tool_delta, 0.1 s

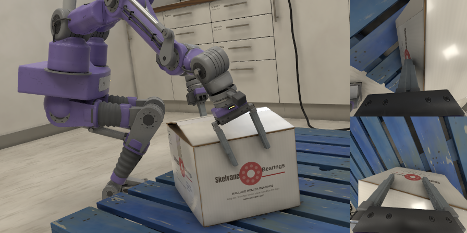R 146 298 995, 31 95 3, -93 31 -20, 80. L 65 312 1349, 8 93 -36, 20 -37 -91, 0. Camera 641, -2 18 98, 99 13 0

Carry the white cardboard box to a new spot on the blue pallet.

R490500499500500500500 L500510503500500500501
